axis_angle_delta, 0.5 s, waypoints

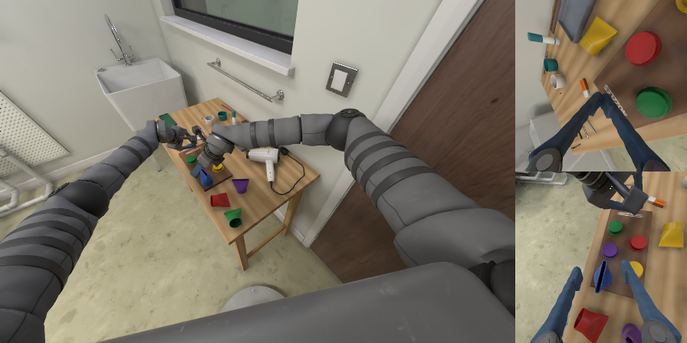R 613 123 113, 38 45 -81, 76 -65 0, 78. L 834 185 64, 60 -27 -76, -66 38 -65, 0. Camera 96 -14 643, 64 -12 -76, -18 -98 0

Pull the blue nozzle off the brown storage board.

right position: 0.0 0.0 -4.8
left position: 0.0 0.0 -3.7
